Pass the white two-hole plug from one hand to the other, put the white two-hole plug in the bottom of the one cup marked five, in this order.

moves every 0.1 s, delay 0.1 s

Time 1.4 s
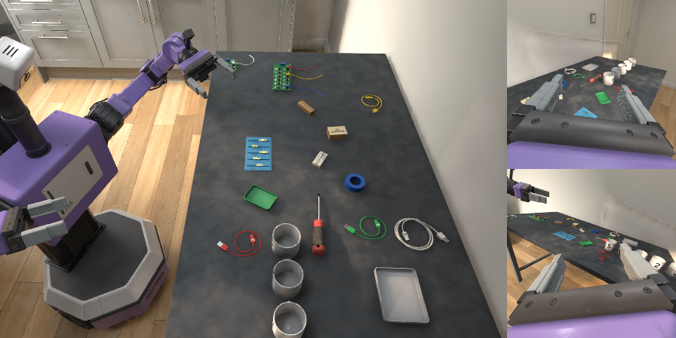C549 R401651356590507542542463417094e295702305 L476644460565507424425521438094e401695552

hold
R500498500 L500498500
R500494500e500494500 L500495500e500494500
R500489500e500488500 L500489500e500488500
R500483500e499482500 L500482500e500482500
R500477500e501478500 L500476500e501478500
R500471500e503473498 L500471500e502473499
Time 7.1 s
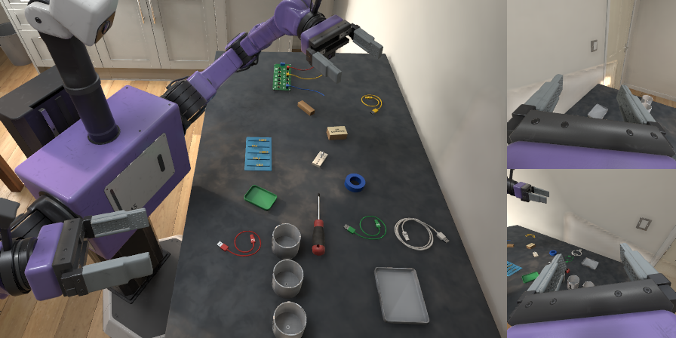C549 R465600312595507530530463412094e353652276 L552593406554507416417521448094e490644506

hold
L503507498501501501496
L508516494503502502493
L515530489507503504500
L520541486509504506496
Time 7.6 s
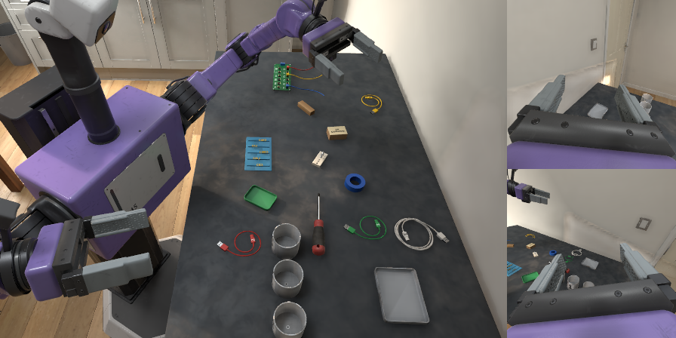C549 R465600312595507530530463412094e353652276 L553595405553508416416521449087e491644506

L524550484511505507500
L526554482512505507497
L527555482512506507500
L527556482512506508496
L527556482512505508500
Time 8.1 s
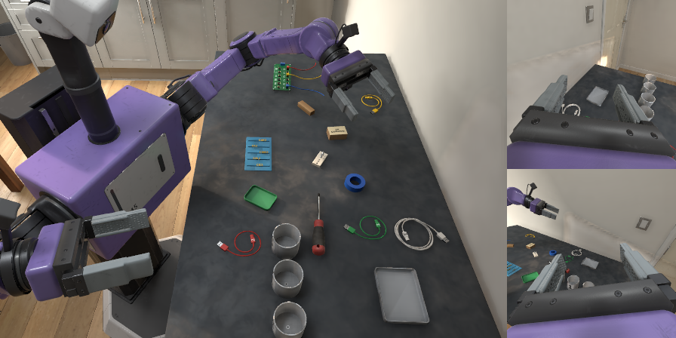C549 R465600312595507530530463412094e353652276 L565619397544529415410519461076e496640502

L527556482513505508496
L527556482513505507500
L527556483513506507497
L526555483512506507500
L526555483512505508496
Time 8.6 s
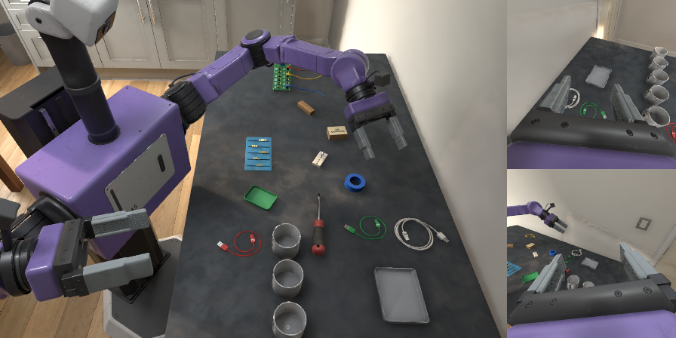C549 R465600312595507530530463412094e353652276 L576642389533549419405515471069e504636494

L526555483512505507500
L527555483513505507497
L527554483512505507500
L526554483512505507500
L525553484512505507500
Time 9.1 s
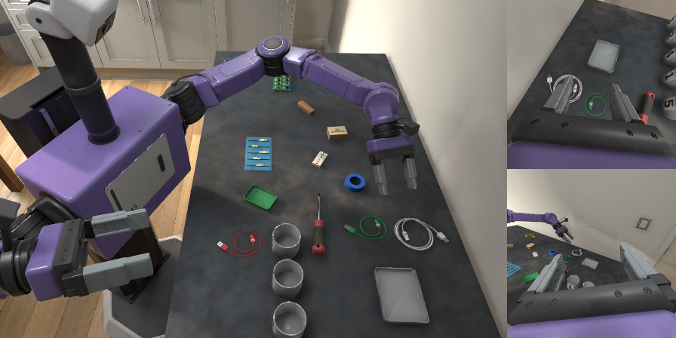C549 R465600312595507530530463412094e353652276 L589670381517568429402507483062e518633473

L524549486511505506500
L519538488509504505500
L514526492506502503497
L507513496504501501497
L503505499
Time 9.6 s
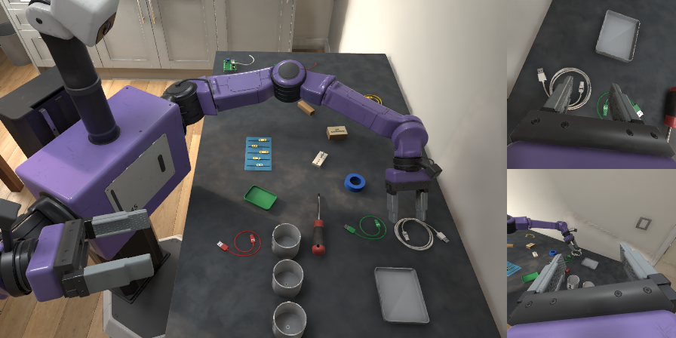C549 R465600312595507530530463412094e353652276 L598688375506578438400500490059e524638453

hold
L500500500500499500500
hold
hold
hold
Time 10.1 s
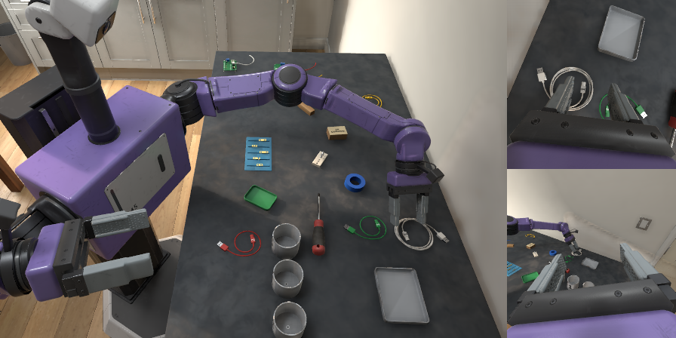C549 R465600312595507530530463412094e353652276 L599689375506579439401500490059e524638452

hold
L502503499500500500483
L504507497499499500465
L506513495499498500500
L507517493499496500491
L508519493499496500500
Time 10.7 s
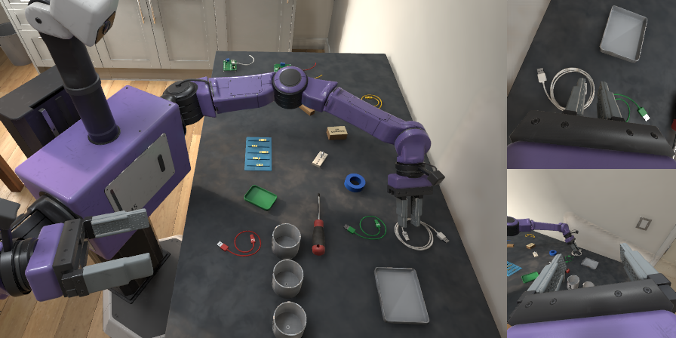C549 R465600312595507530530463412094e353652276 L600692374507579438401500488015e524641450

L507519493499496500500
L506518495
L504517498
L502513499
L501509500
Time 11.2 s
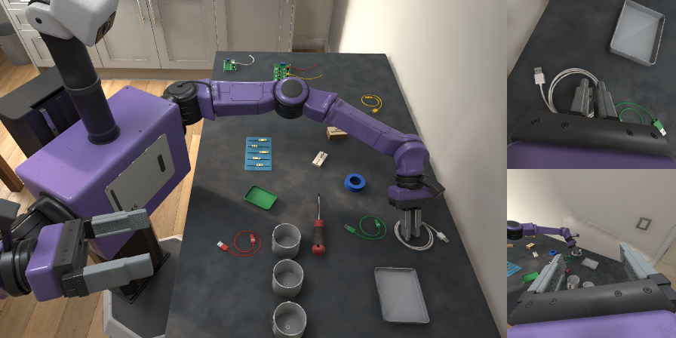C549 R465600312595507530530463412094e353652276 L603699372509578438401500484015e525645446

L500505500
hold
hold
hold
L500501500500500500485
hold
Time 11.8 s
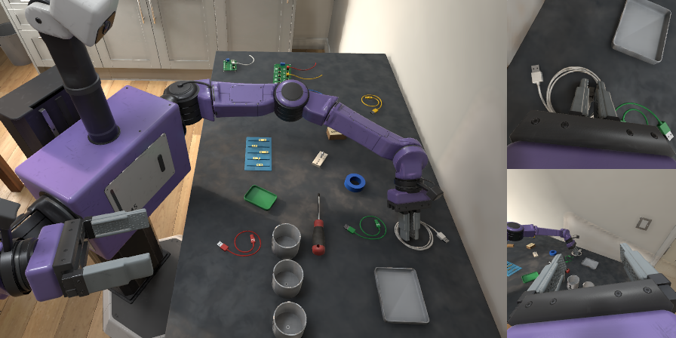C549 R465600312595507530530463412094e353652276 L603702372510578438401500484015e525646446

hold
hold
L500500500
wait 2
R504501502499500500495 L500495500
R509502505498500501491 L500489500500499500500
R516504509497499501500 L498479500500498502500
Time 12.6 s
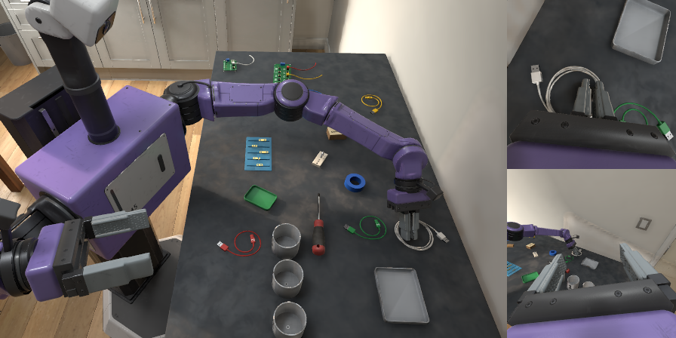C549 R465600313595507530530462413085e353651276 L603701372510578438401500484010e525645446

R522505512496499501495 L495471499500497506500
R527507514495499502500 L491467498499494511500
R530507515494500502495 L488467496499492514500
R530507515494500502500 L485469495499490517500
R530507516494499501495 L484470495499490518500
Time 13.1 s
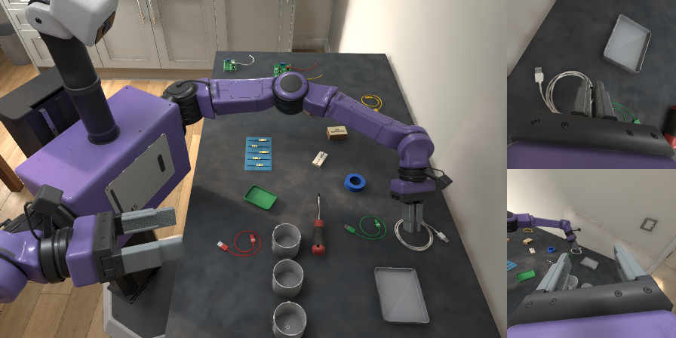C549 R475603318595512530532458415075e360643272 L600689371506578438403489477010e524640447

R530507515494499502500 L484470495499490519500
R530507515494499502496 L484470496499490519500
R530507516494499502500 L484470495500490519500
R530507516494499501495 L484469495500489519500
R530507516494500501500 L483469495499489519500
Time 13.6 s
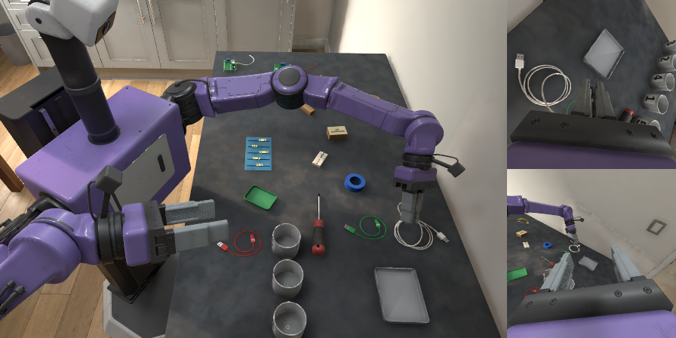C549 R489606325594518531535451420066e373633269 L593676369494577437415462463010e523634445

R530507515494500502495 L484469495499489518500
R530507516494499502500 L484470495499490519500
R530507516494499502496 L485469495499490519500
R530508515494499502500 L484470495499490519500
R530507515494500501495 L484471495499489518500
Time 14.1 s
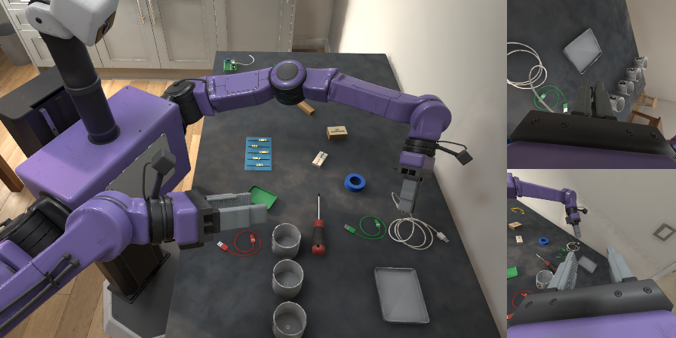C549 R503609332593523530538444426052e387623269 L586662367482573434438440450010e522630443

R530507515494499501500 L484473495499489518500
R530506515494499501495 L484476495499489519500
R530506515494499502500 L485478495499490519500
R530507515494500502495e533489511 L485480495499490519500
R530507515494500502500 L485480495499490519500
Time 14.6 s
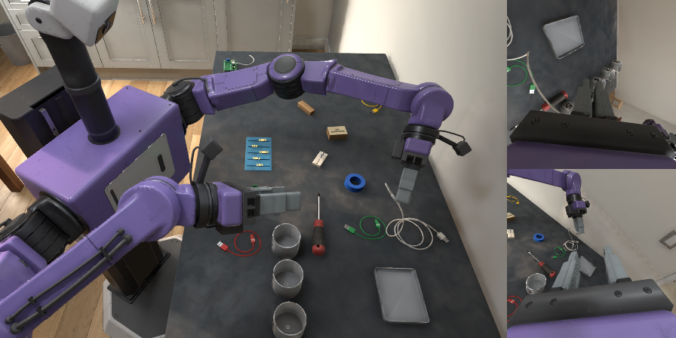C549 R518613340591529528541438433037e405614274 L578649364473564428470424443010e521626446

R530507515494499502496 L485480495499489519500
R530507515494499502500 L485480494499489518500
R529507515494499501495 L485480494499489518500
R529507516494499501500 L485479494499490518500
R530507515494499501495 L486479495499490519500
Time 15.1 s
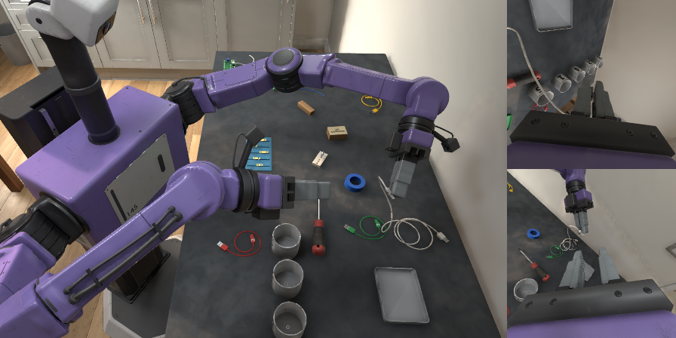C549 R532616347590535527543433440028e419610281 L572640361469555422503419442010e520624451

R530507515494499502500 L486480495499490519500
R530506515494499502500 L486480495499489519500
R528506515494500502500 L486480495499490518500
R526505514495500501500 L487481496499490517500
R521504510496500501500 L490486496499493513500
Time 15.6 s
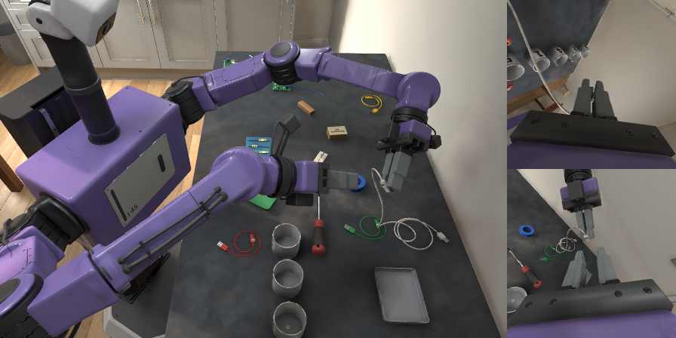C549 R545619354588540524546429447023e431608291 L565631359468544416536424446010e519623457

R515503507497499500497 L493490497499495509500
R508502503 L496494498500497505500
R503501501499500500500
hold
hold
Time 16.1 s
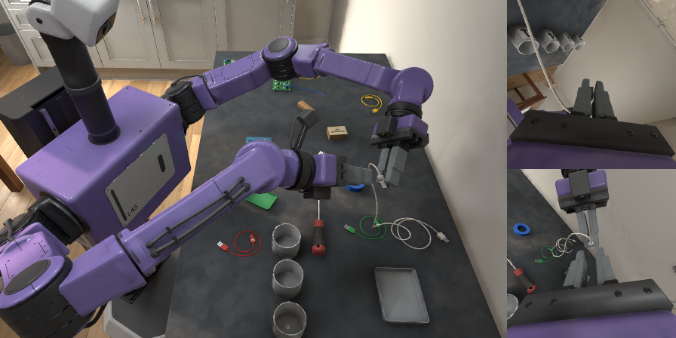C549 R551621356588541523547428450020e435608294 L563628358469540414547428449010e518623460

hold
hold
hold
R503501500
R508503502501500500500
R515507503
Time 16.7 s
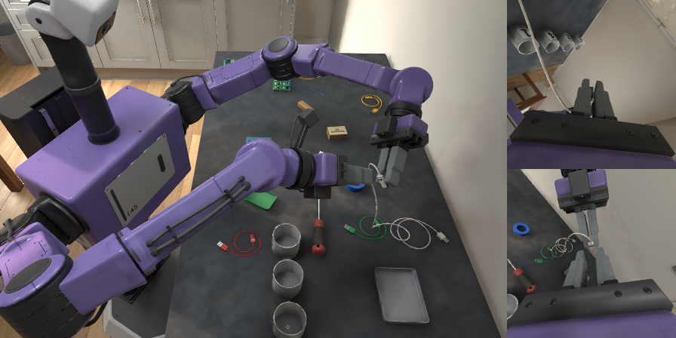C549 R551621357588541523547428450020e435608294 L563628358469540414547428449010e518623460

R519508504
R518509504
R514507504
R509505502
R506503501
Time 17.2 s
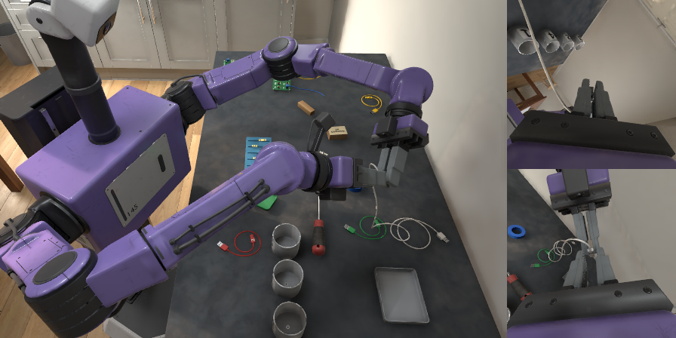C549 R558624358588542523547428449020e440610298 L563628358469540414547428449010e518623460

hold
hold
hold
R500499500500500500480
hold
hold
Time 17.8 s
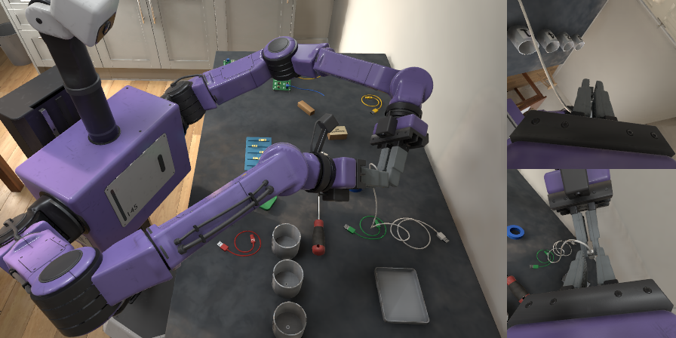C549 R559625359588541523547428449010e442611299 L563628358469540414547428449010e518623460

hold
hold
hold
L500500500500500500518
hold
hold
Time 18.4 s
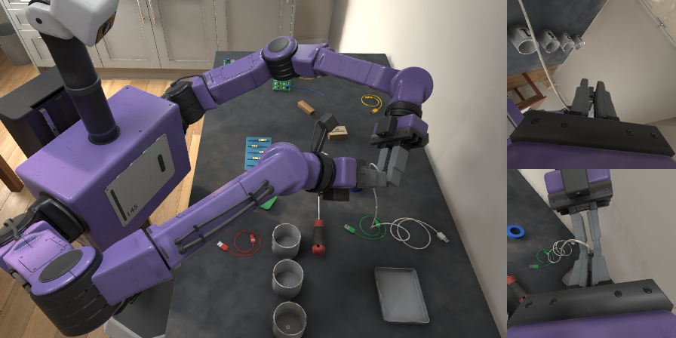C549 R560625358588541523547428449010e442611299 L563628358469540414548428449028e518623460

hold
R496500500 L502499503500500500520
R491498499500500501500 L506497509
R483501498500501503500 L512495519500500500518
R477507498501502508500 L518491530
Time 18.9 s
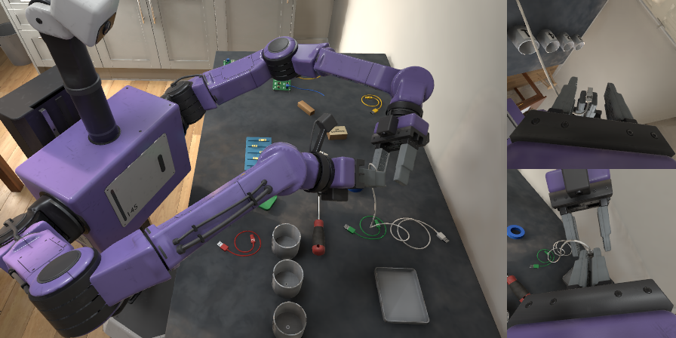C549 R558624358588542523547428449010e441610298 L564627359469540414548428449048e518623460

R473517500501503513500 L524489540500500499519
R474527502501504517500 L527486546
R475535504501504520500 L527486548500500500509
R476538505501505521500 L526487547
R476538505501505522500 L523489539
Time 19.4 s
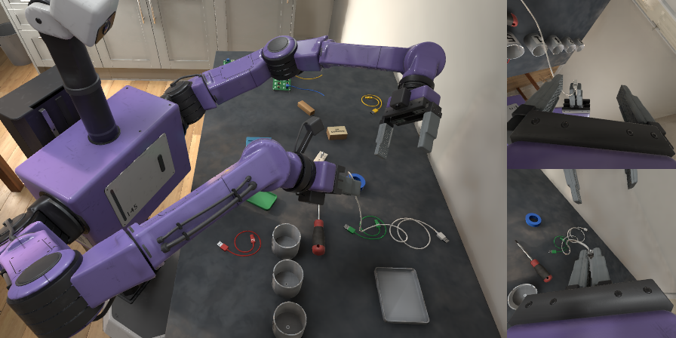C549 R547633358579557520558439446010e437608297 L574622376469540414547428450094e518622460

R476538505500505522500 L517491529
R475538505501504522500 L510494517
R475537505501504521500 L504497508
R474537505501505521500
R474537505501505521500
